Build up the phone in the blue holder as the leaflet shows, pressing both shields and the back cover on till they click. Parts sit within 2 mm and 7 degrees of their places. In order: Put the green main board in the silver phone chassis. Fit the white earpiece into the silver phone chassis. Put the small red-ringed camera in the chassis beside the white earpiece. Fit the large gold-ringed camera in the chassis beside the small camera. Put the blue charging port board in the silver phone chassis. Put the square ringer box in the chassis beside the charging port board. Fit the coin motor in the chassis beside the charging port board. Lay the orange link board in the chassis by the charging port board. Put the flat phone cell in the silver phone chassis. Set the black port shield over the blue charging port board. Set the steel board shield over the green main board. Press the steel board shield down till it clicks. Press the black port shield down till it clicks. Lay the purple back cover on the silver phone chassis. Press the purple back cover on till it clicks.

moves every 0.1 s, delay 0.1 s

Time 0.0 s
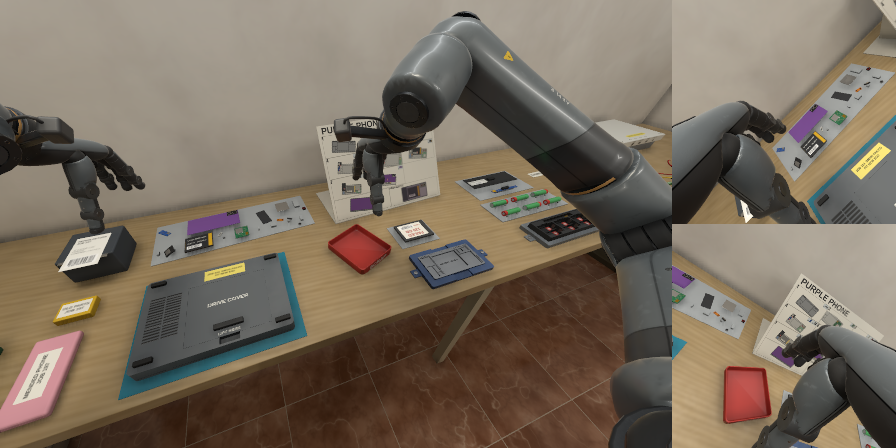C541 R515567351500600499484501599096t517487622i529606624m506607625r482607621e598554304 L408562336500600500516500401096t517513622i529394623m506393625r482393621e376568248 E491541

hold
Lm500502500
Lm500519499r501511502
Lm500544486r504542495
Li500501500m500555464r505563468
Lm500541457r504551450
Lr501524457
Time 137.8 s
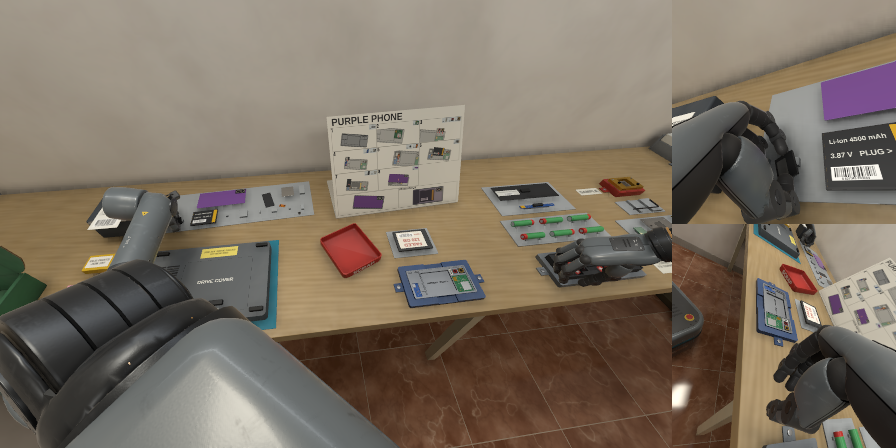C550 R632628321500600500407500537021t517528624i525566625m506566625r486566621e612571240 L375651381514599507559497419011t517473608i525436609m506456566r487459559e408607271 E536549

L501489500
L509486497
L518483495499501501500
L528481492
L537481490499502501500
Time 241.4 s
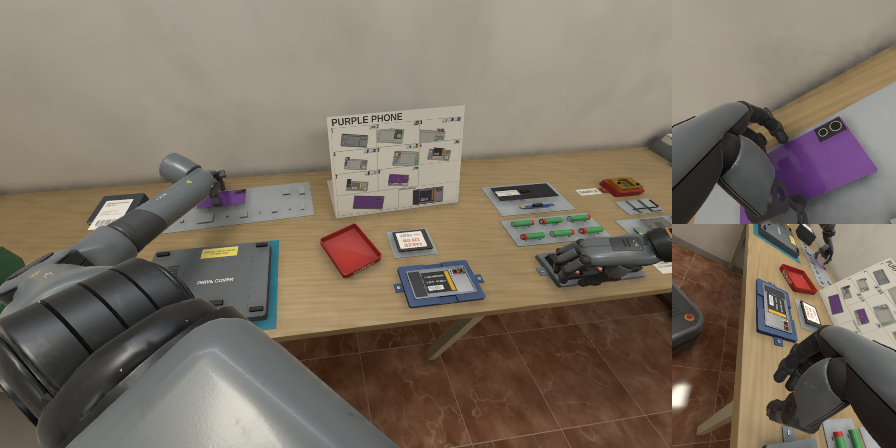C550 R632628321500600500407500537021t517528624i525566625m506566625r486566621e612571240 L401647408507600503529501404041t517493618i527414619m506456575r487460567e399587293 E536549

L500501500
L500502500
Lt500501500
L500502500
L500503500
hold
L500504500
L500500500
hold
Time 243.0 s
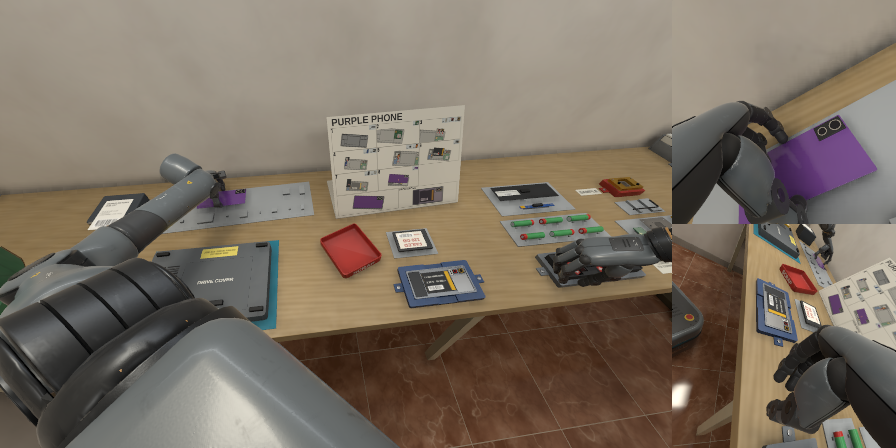C550 R632628321500600500407500537021t517528624i525566625m506566625r486566621e612571240 L400648408507600503529501404041t517493617i527415618m506456575r487460567e399587293 E536549

Lt500495500i500505500
Lm500500497r500500497
L500501500m500500497r500500497
Lm500500497r500500497
Lm500500497r500500497
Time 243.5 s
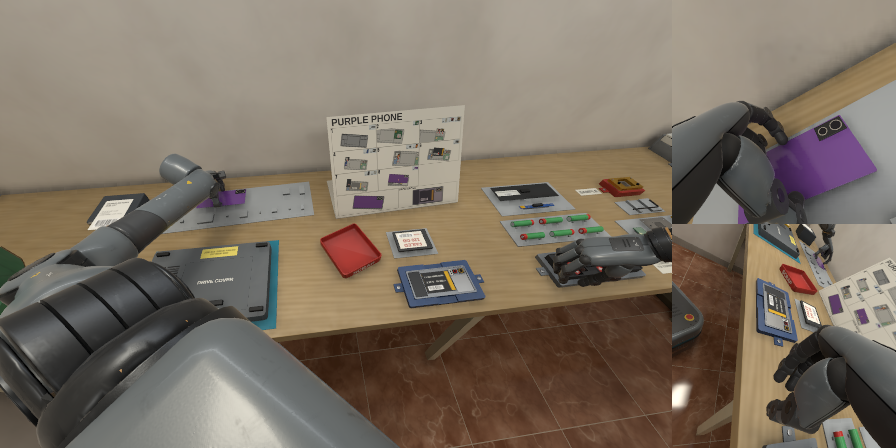C550 R632628321500600500407500537021t517528624i525566625m506566625r486566621e612571240 L400648408507600503529501404037t517490616i527417617m506456571r487460563e399587293 E536549

Li500505499m500500497r500500497
hold
L500499500m500500497r500499499
L500498500
L500496500
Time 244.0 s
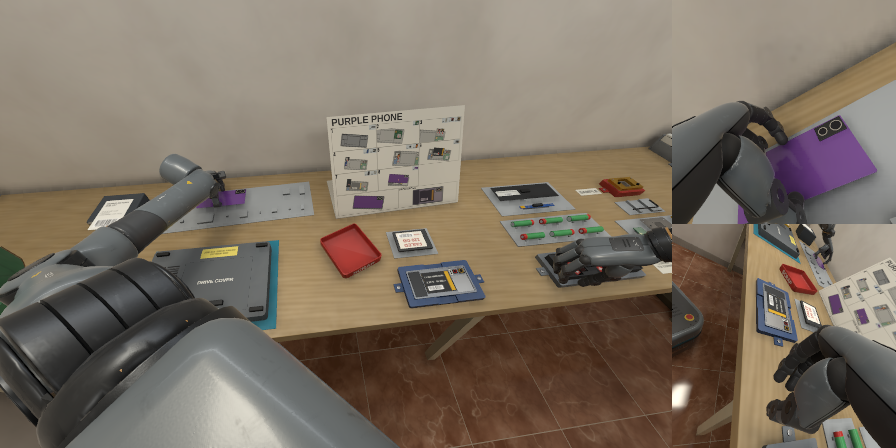C550 R632628321500600500407500537021t517528624i525566625m506566625r486566621e612571240 L400648408507600503529501404037t517490616i527418617m506456567r487459559e399587293 E536549

L500494500
L500493500
L500491500
L500489500
L502489498
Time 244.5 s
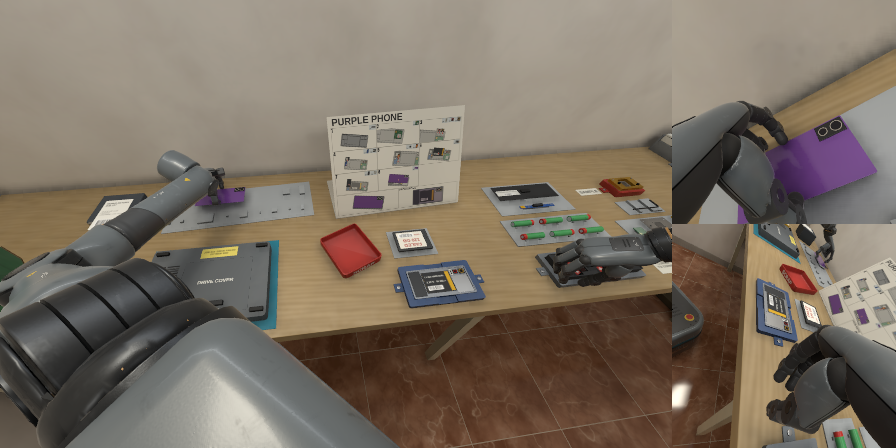C550 R632628321500600500407500537021t517528624i525566625m506566625r486566621e612571240 L400645408507600503529501404037t516490616i527418617m506456565r487459559e398586293 E536549

L507490496
L513489493
L518489490
L523490488
L527492486
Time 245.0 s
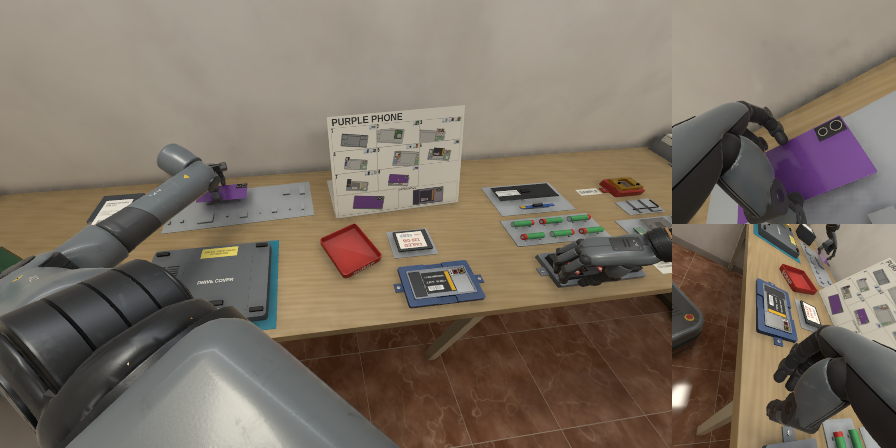C550 R632628321500600500407500537021t517528624i525566625m506566625r486566621e612571240 L406639405507600503529501404037t516490616i527418617m506456565r487459559e397585290 E536549

L530494484
L531496484
L531498484e499502494
L531499484
L532499484
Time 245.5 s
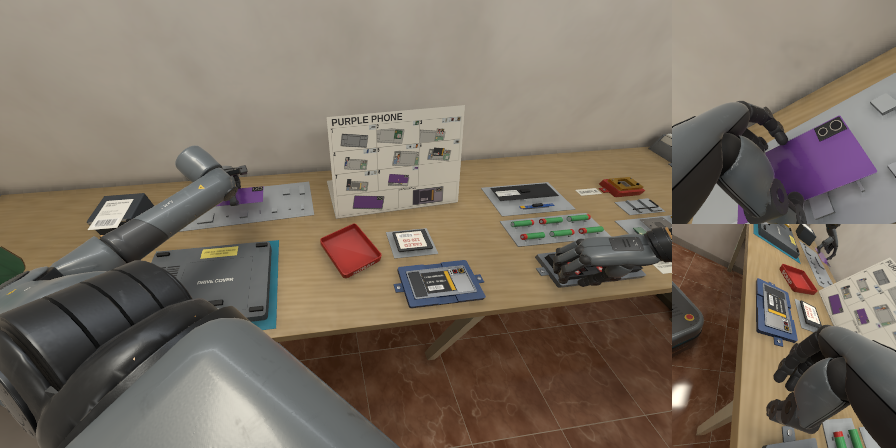C550 R632628321500600500407500537021t517528624i525566625m506566625r486566621e612571240 L422636397506600504529502404037t516490616i527418617m506456565r487459559e396587285 E536549

L532500483
L531500484
L531500484
L531500484e503504501
L531500484e503503502
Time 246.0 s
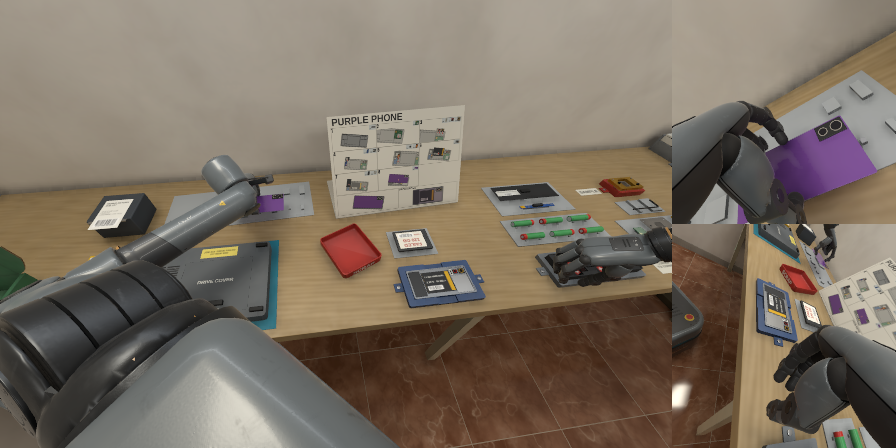C550 R632628321500600500407500537021t517528624i525566625m506566625r486566621e612571240 L440636388506600504529502404037t516490616i527418617m506456565r487459559e398591284 E536549

L531500484500501500500
L531500484
L532499484
L531499484
L530500484
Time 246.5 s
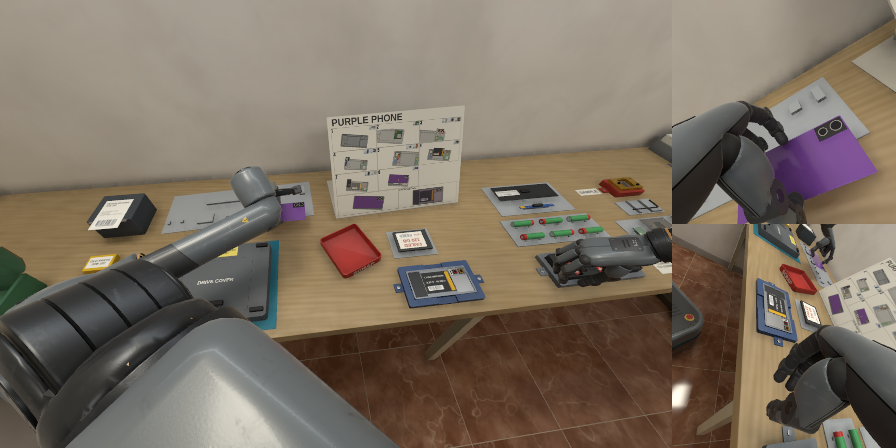C550 R632628321500600500407500537021t517528624i525566625m506566625r486566621e612571240 L457636379506600504529502404037t516490616i527418617m506456565r487459559e401594285 E536549

L531500483e508507509
L531500484e509506510
L531500485e511508510
L532500484
L532500484
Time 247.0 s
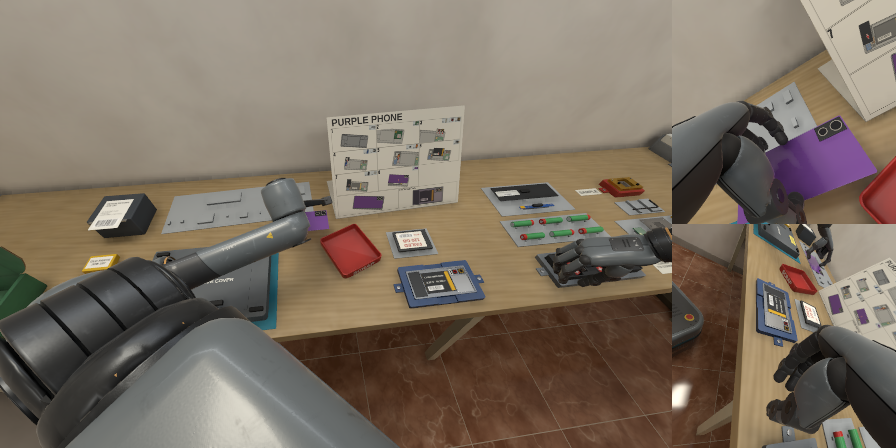C550 R632628321500600500407500537021t517528624i525566625m506566625r486566621e612571240 L476636370506600504529502404037t516490616i527418617m506456565r487459559e408600291 E536549

L532500485500501499500
L531500485
L531499485
L532499485e521510514
L532500486
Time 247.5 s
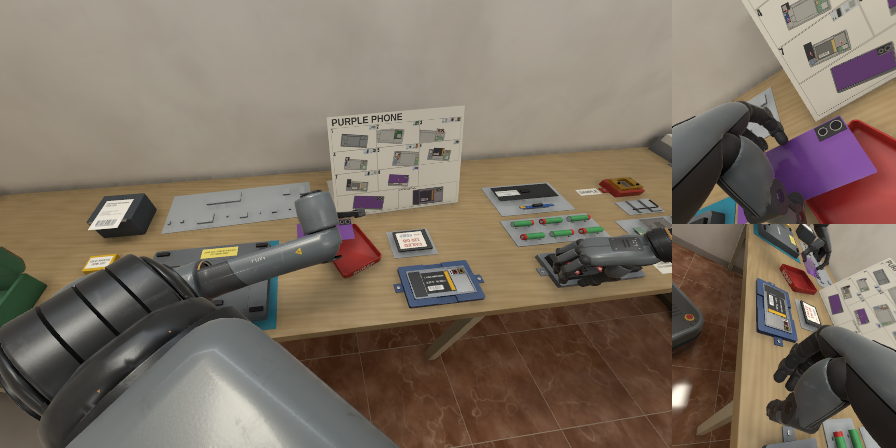C550 R632628321500600500407500537021t517528624i525566625m506566625r486566621e612571240 L492636362506600504528502404037t516490616i527418617m506456565r487459559e416605295 E536549

L532500487499501500500
L532500486
L532500486
L532500486
L532500487e528506508
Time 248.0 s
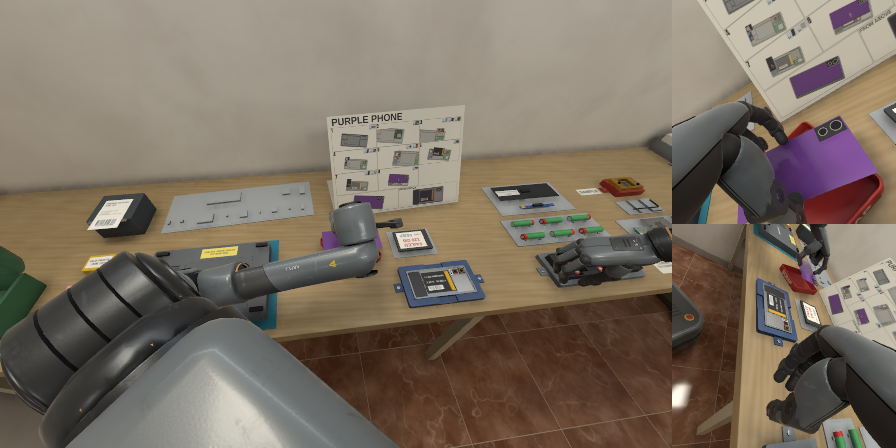C550 R632628321500600500407500537021t517528624i525566625m506566625r486566621e612571240 L512636354506600503527502404037t516490616i527418617m506456565r487459559e433612302 E536549

L533500486e529505508
L533500486
L532500487
L532499487
L524500489
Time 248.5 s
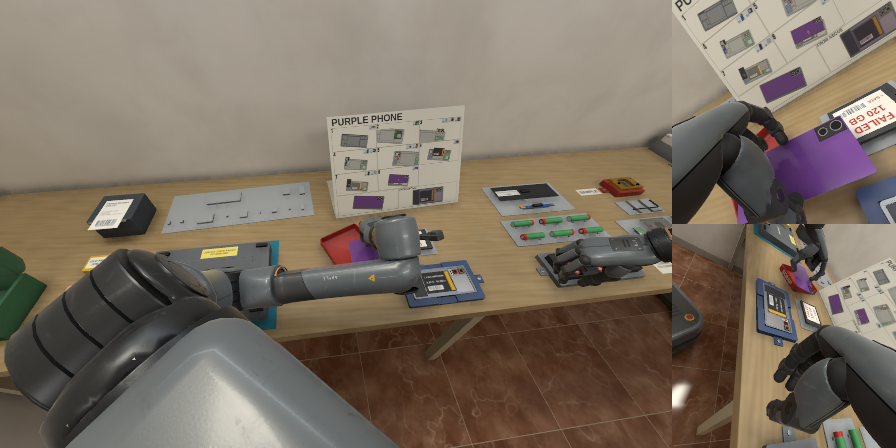C550 R632628321500600500407500537021t517528624i525566625m506566625r486566621e612571240 L529636347506600503527502404037t516490616i527418617m506456565r487459559e447615305 E536549

L511500495
hold
hold
L499500500
hold
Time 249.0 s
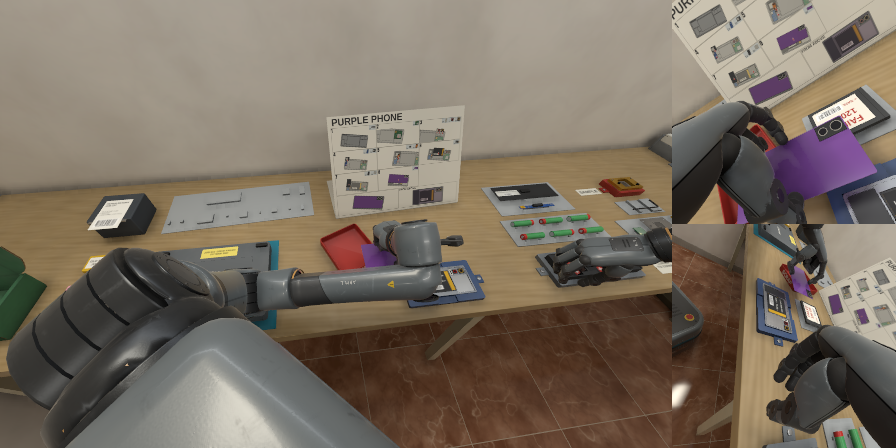C550 R632628321500600500407500537021t517528624i525566625m506566625r486566621e612571240 L535636344506600503527501404037t516490616i527418617m506456565r487459559e453616305 E536549

L503500498
L514499493501501500500
L525499487e523500503
L531501485500501500500e529499502
L533503486e530499499
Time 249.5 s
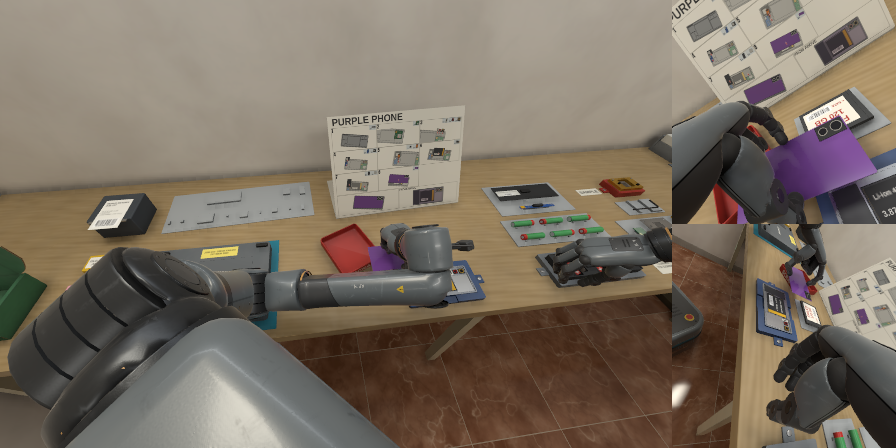C550 R632628321500600500407500537021t517528624i525566625m506566625r486566621e612571240 L543636341506600504526502403037t516490616i527418617m506456565r487459559e462616306 E536549

L533505486e530499497
L531507486e528498496
L528510488
L524511490
L519511491
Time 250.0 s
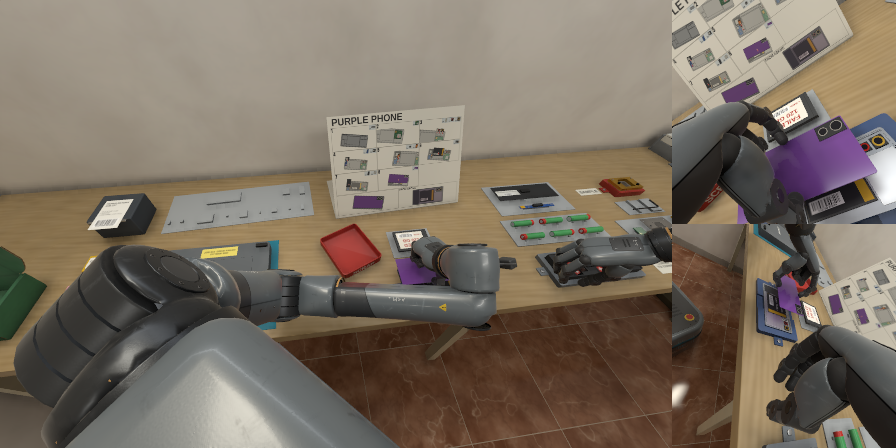C550 R632628321500600500407500537021t517528624i525566625m506566625r486566621e612571240 L558640334506600504526502403037t516490616i527418617m506456565r487459559e474615304 E536549

L515510493
L510508496
L506506497
L503504498
L500504500
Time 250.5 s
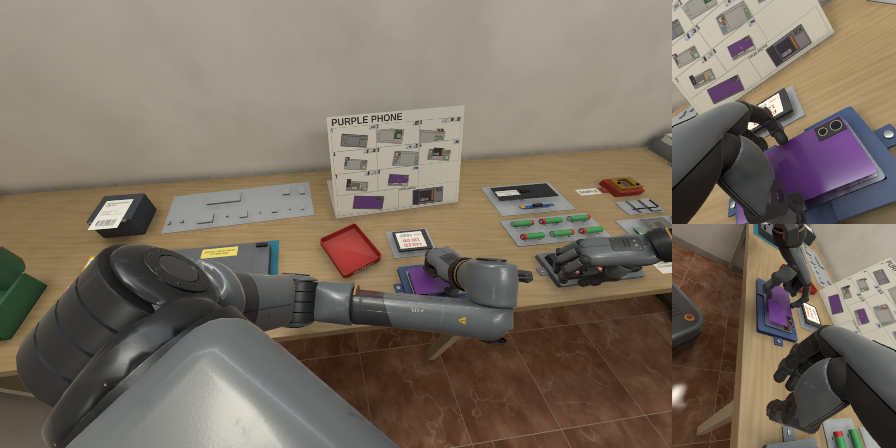C550 R632628321500600500407500537021t517528624i525566625m506566625r486566621e612571240 L566645331506600504526502403037t516490616i527418617m506456565r487459559e480614302 E536549

hold
hold
hold
L500500499
L500502499500499500500
L500503500
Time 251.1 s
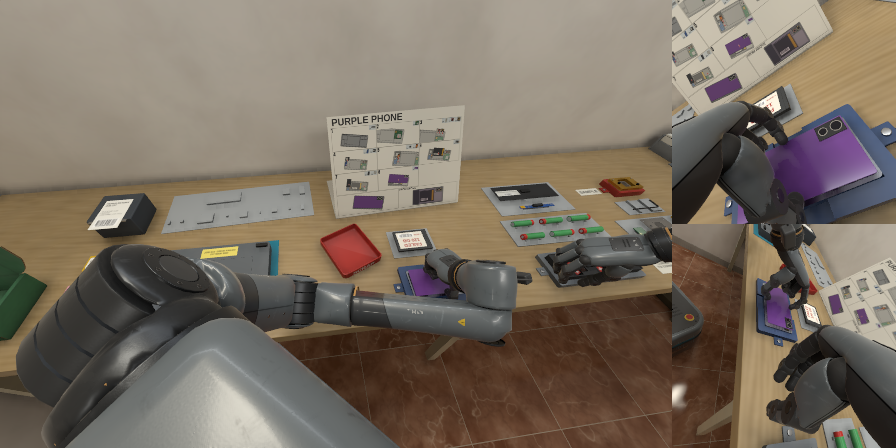C550 R632628321500600500407500537021t517528624i525566625m506566625r486566621e612571240 L566646331506600504526502403037t516490616i527418617m506456565r487459559e480615301 E536549

L499502500500499500500
L499501500
L500501500
L500501500
L500501500
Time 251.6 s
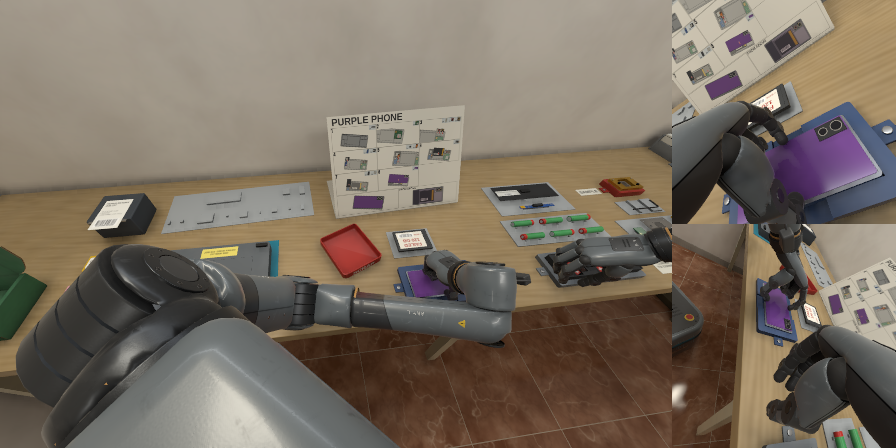C550 R632628321500600500407500537021t517528624i525566625m506566625r486566621e612571240 L566647331506600504527502404037t516490616i527418617m506456565r487459559e480615301 E536549

L500501500
L500501500
L500502500
hold
L500500500
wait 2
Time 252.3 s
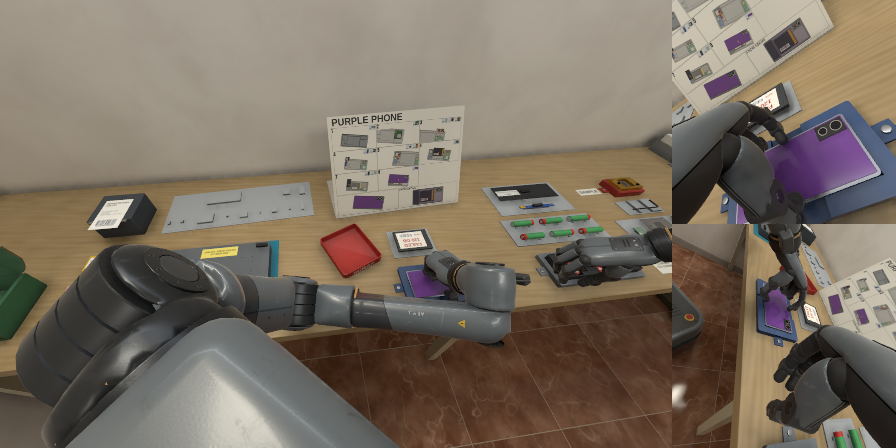C550 R632628321500600500407500537021t517528624i525566625m506566625r486566621e612571240 L566647331506600503527502404037t516490615i527417617m506456565r487459559e480615301 E536549

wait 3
Lm500499500r500499499
Lt501498502i500502501m500500502r500500501
Lt501501504i500498504m500500506r500501505
Lt501504504i500496504m500501508
Lt501506504i501495503m500500507r500500506
Lt501507503r500500504
L500503499t501508502
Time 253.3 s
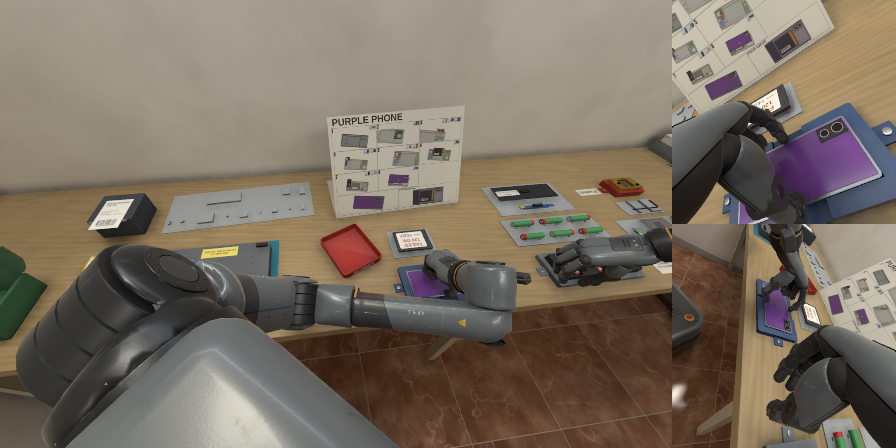C550 R632628321500600500407500537021t517528624i525566625m506566625r486566621e612571240 L566647331507600504527502404039t517490620i527413622m506456574r487459565e481615301 E536549

L500503499t501508501m500500501
L500503499t501509500
L500501498t500510500
L501499498t500510500
L501496498
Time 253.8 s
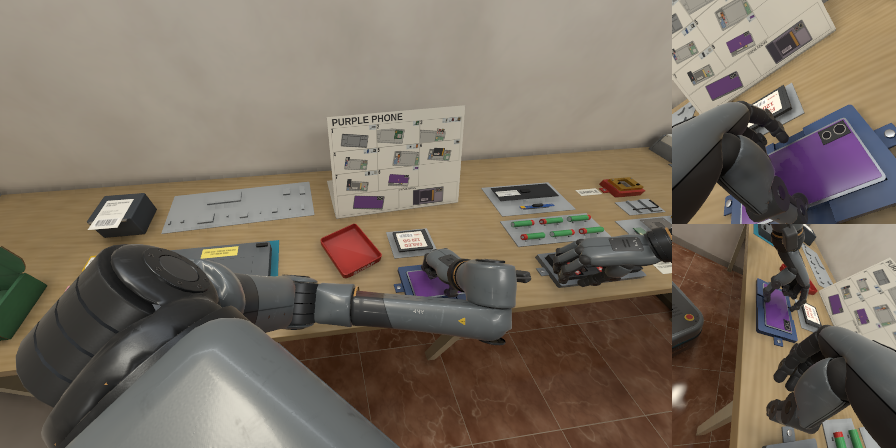C550 R632628321500600500407500537021t517528624i525566625m506566625r486566621e612571240 L566646331507600503527501404043t518493621i527412622m506456575r487459566e480615301 E536549

L500492499t500499500
Lt500496500
Lt500496500
hold
hold
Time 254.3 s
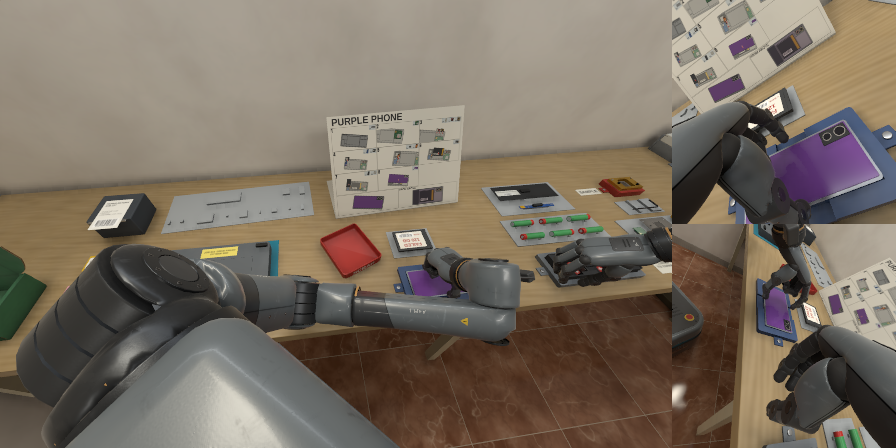C550 R632628321500600500407500537021t517528624i525566625m506566625r486566621e612571240 L566644331506600504527502404046t517496621i527412622m506456575r487459566e481615301 E536549

L500498500
L500496500
L500493500
L499492500
L498494500
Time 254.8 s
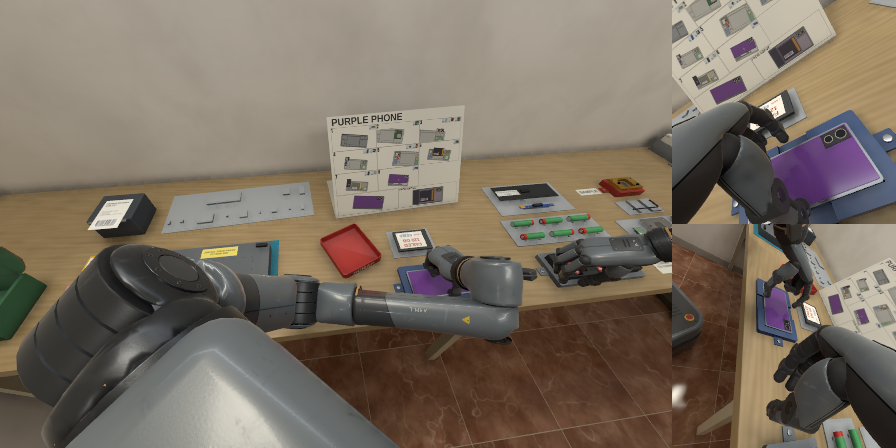C550 R632628321500600500407500537021t517528624i525566625m506566625r486566621e612571240 L566642331506600504527502404045t517496621i527412622m506456575r487459566e481614301 E536549

L498496499
hold
L499499500
hold
hold
hold
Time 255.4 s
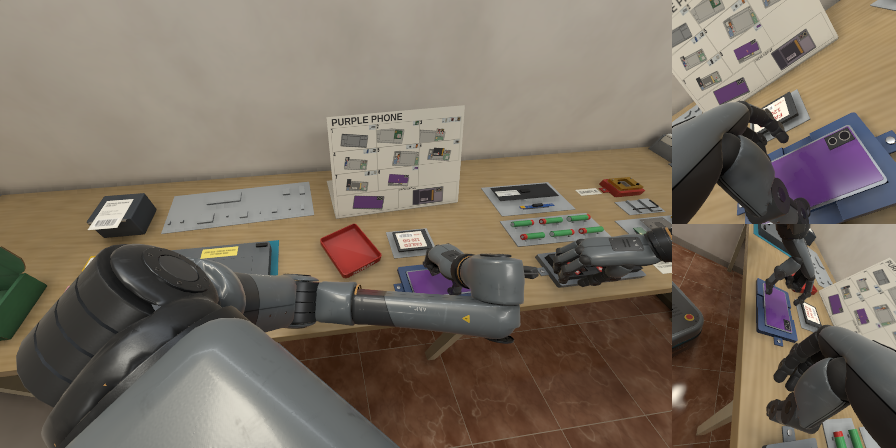C550 R632628321500600500407500537021t517528624i525566625m506566625r486566621e612571240 L565640331506600504527502404045t517496621i527412622m506456575r487459566e481614301 E536549

Lt515494502i501491500m500500505r500501502
Lt543469496i502479497m500489531r500501516
Lt554443480i504461487m500446549r499474547
Lt537425462i505456476m500403528r494423545
Lt498428457m500404494r492403516
Lt481452470i502485487m500442476r493427487
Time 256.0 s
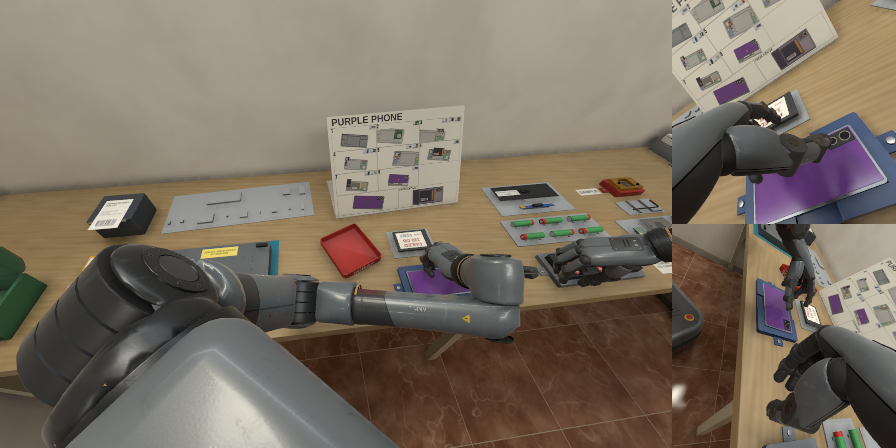C550 R632628321500600500407500537021t517528624i525566625m506566625r486566621e612571240 L565641331506600504527502404038t576444604i531373610m506406627r486434615e481614301 E536549

Lt488483489m500488492r497469483
Lt496500502i499510510m500505504r499490492
Lt497515511i496539527m500542519r502518511
Lt488528513i493570529m500586502r506566514
Lt475539507i492579514m500591467r508593483
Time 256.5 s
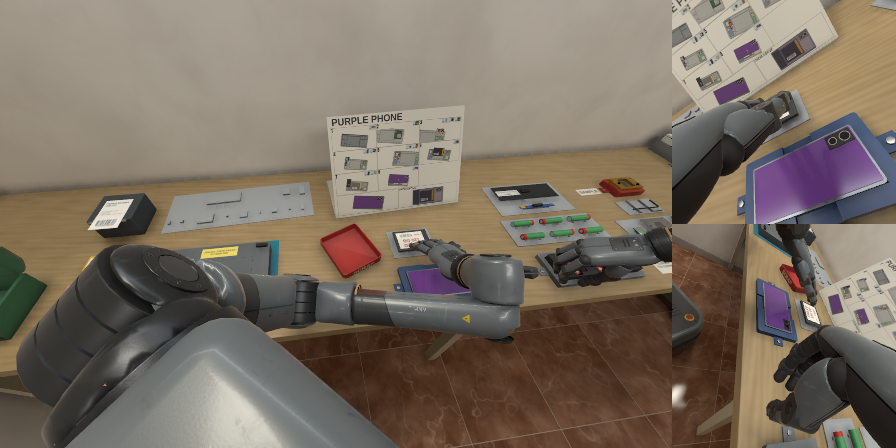C550 R632628321500600500407500537021t517528624i525566625m506566625r486566621e612571240 L565641331506600504527502404011t560407583i530381617m506378622r480373611e481614301 E536549

Lt467541497i495554502m500559451r506572455
Lt475530495r502533452
Lt487515495i499507498
Lt490504493i500502500m500500496r500501491
L500501500t495502497i500502500
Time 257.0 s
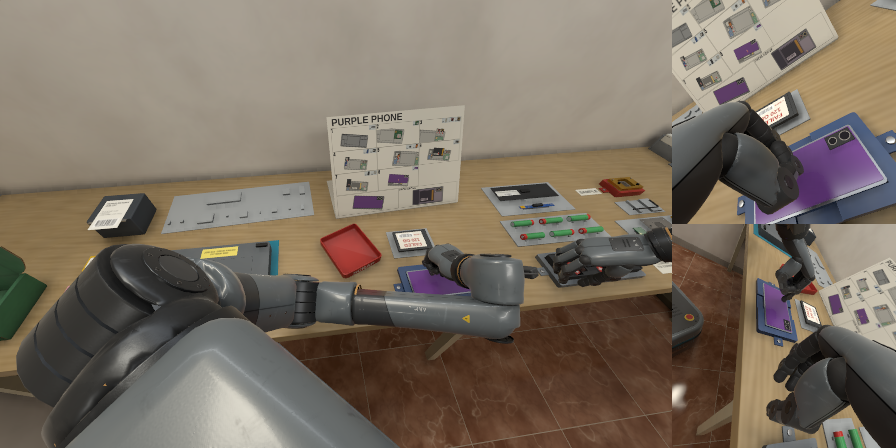C550 R632628321500600500407500537021t517528624i525566625m506566625r486566621e612571240 L565641331506600504527502404000t529454585i524448625m506456576r487460569e481614301 E536549

L500506500t497502498m500500499
L500510499i500503499
L500509499
L500506499
L500503500
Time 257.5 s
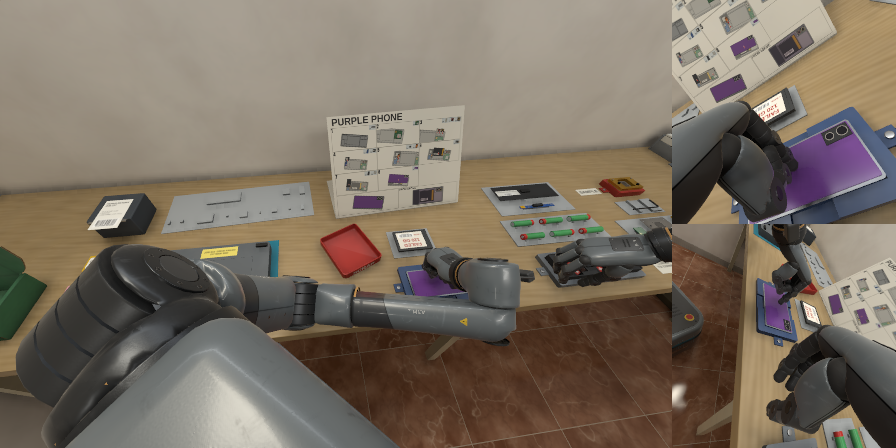C550 R632628321500600500407500537021t517528624i525566625m506566625r486566621e612571240 L565644330506600504527502404000t523456581i524452624m506456575r487460567e480615301 E536549

hold
hold
hold
L501502499
L501505498
L501507498
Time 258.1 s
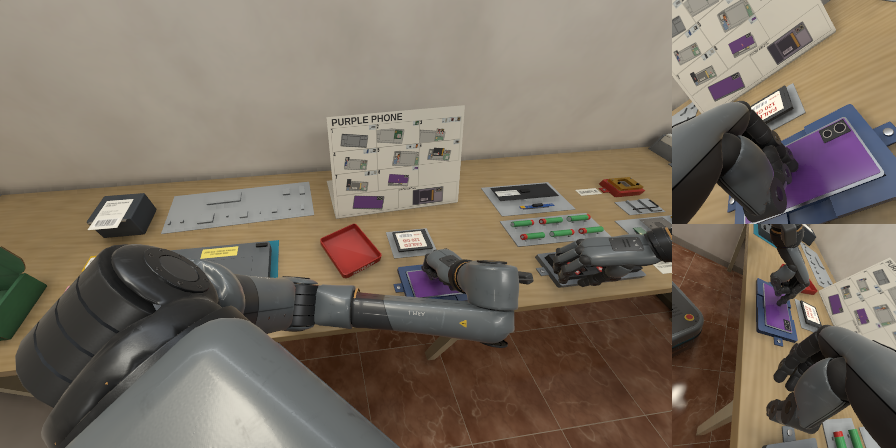C550 R632628321500600500407500537021t517528624i525566625m506566625r486566621e612571240 L565646330506600504527502404000t523456581i524452624m506456575r487460567e480615300 E536549

L500507498
L501509497
L501510497i500501500
L501511497
hold
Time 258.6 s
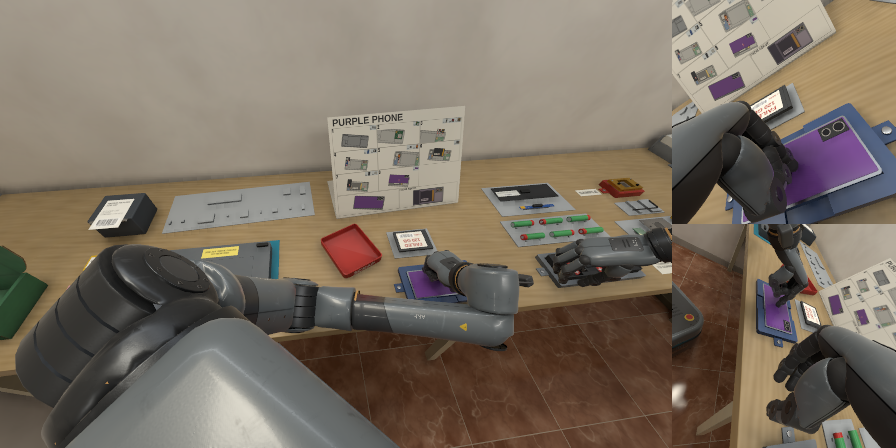C550 R632628321500600500407500537021t517528624i525566625m506566625r486566621e612571240 L566646330507600505527503404000t523456581i524452624m506456575r487460567e481615300 E536549

L500512498
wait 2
L501513498
L501515497
L501516496
L502517496
L502518496
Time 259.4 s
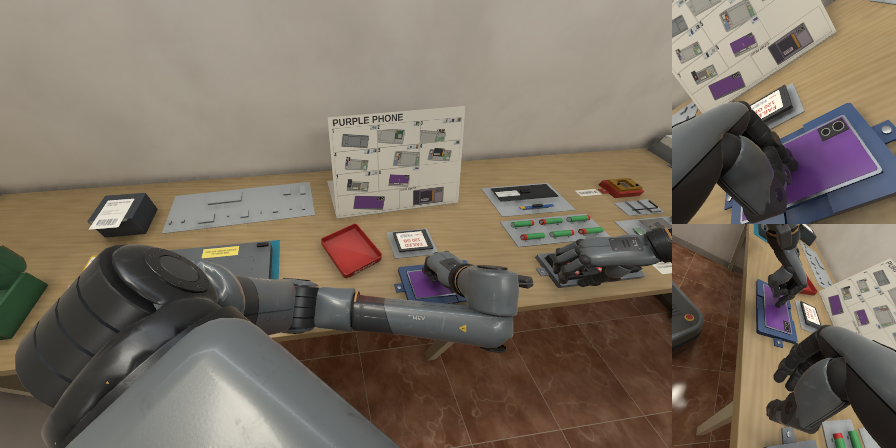C550 R632628321500600500407500537021t517528624i525566625m506566625r486566621e613571241 L566646330507600506527504404000t523456581i524451624m506456575r487460567e481616300 E536549

L502519496
hold
Li500503499
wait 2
Rt500495500i500505500m500505500r500505500 L501512499
Rt500490500i501510500m500510500r499510500 L500504501i500504499
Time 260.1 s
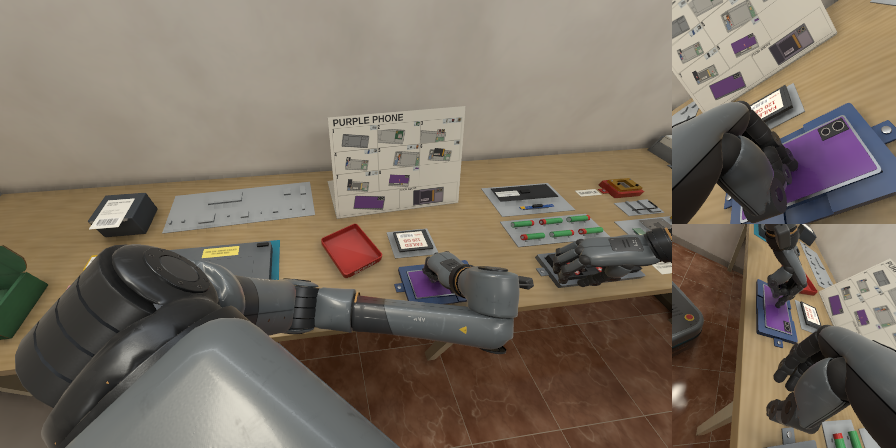C550 R632628321500600500407500537022t517528624i525566625m506566625r486566621e613571241 L567646330508599507528504404000t523456581i524451624m506456575r487460567e482616300 E536549

Rt500485500i501515500m500514500r499511500 L500496503
Rt500483500i502517500m500516500r499512500 L499488504i500505498
Rt500482500i502517500m500517500r499515500 L498482503i500501499
R498499500t500482500i502517500m500518500r498518500 L495480502i500499500
Rt500482499i502516500m500519500r498521500 L489479505i500499500
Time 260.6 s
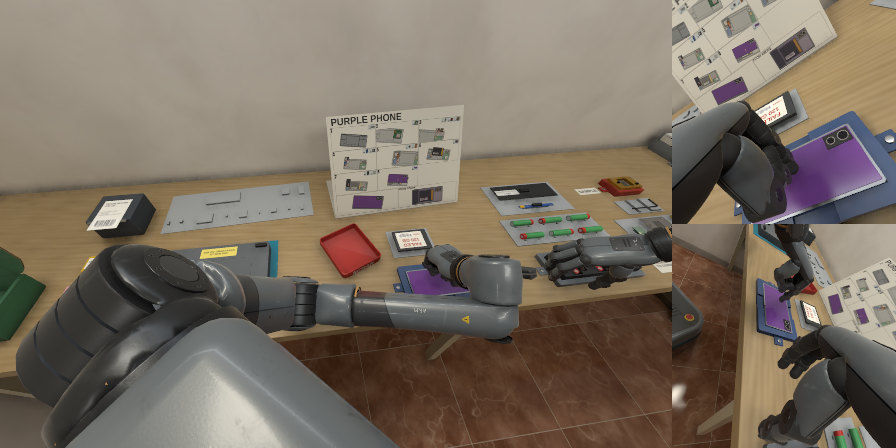C550 R632628321500600500407500537067t517505624i527589625m506588625r484586622e612571240 L565640331506600504527502404000t523456581i523456622m506456575r487460567e481615300 E536549

Rt500485498i501512499m500516500r498518499 L482478508e491504498
Ri501507499m500510499r499511499 L472479511i500501500e487512483
Ri500504499m500504499 L464480513e484515475
L462483513e483512479
R500500499 L465485512i500498501e484508486
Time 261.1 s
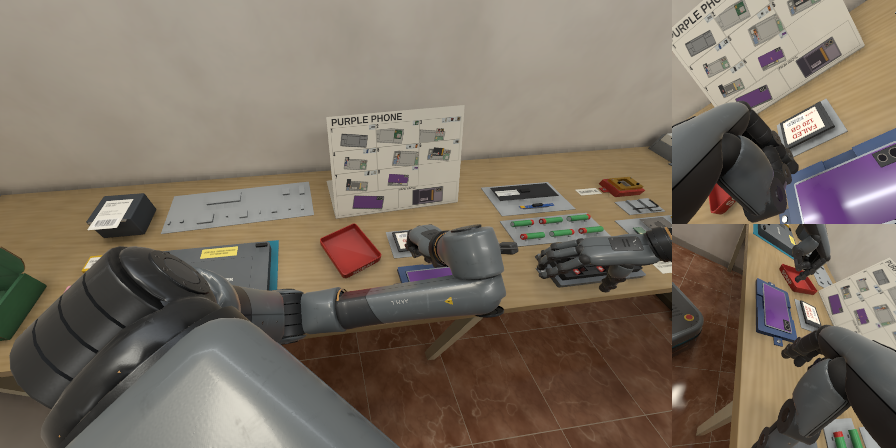C550 R632628321500600500407500537096t517488622i529605624m506607625r482607621e612571240 L551629336507600503527501404000t523456581i523455623m506456575r487460567e475619295 E536549

L471488511e487506490
L477491509i500499500e491504493
L483493506e493502495
L489495504e496501497
R500500500 L494497502
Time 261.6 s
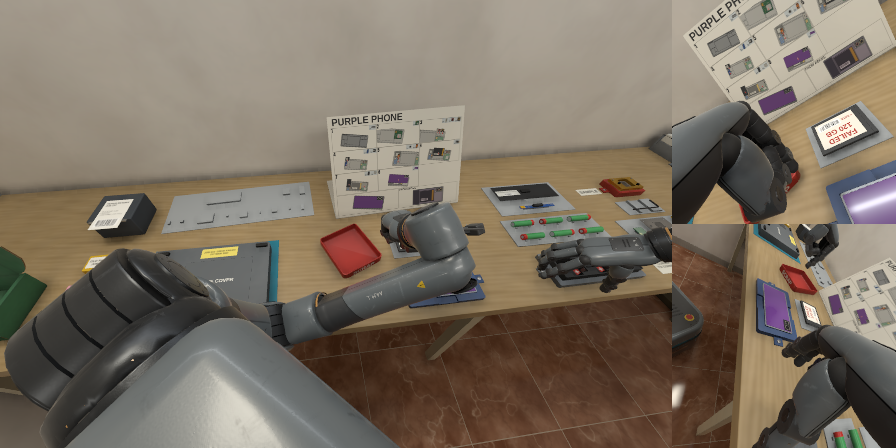C550 R632628321500600500407500537096t517487622i529606623m506607624r482607621e612571240 L538623341506600503527501404000t523456581i523453623m506456575r487460567e469622290 E536549

hold
hold
hold
hold
hold
